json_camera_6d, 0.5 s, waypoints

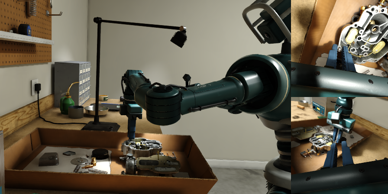R 78 27 1047, -72 27 -64, -66 -55 51, 12. L -53 140 943, -6 99 15, 27 16 -95, 12. Camera 368, 6 -99 -16
{"right": {"position": [0.078, 0.027, 1.047], "rotation": [0.209, -0.790, -0.576, -0.659, -0.549, 0.514], "gripper": 0.012}, "left": {"position": [-0.053, 0.140, 0.943], "rotation": [0.962, 0.014, 0.273, 0.267, 0.162, -0.950], "gripper": 0.012}}

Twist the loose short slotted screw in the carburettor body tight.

{"right": {"position": [0.078, 0.027, 1.047], "rotation": [0.209, -0.790, -0.576, -0.659, -0.549, 0.514], "gripper": 0.012}, "left": {"position": [-0.053, 0.140, 0.943], "rotation": [0.199, -0.134, 0.971, 0.978, 0.088, -0.188], "gripper": 0.009}}
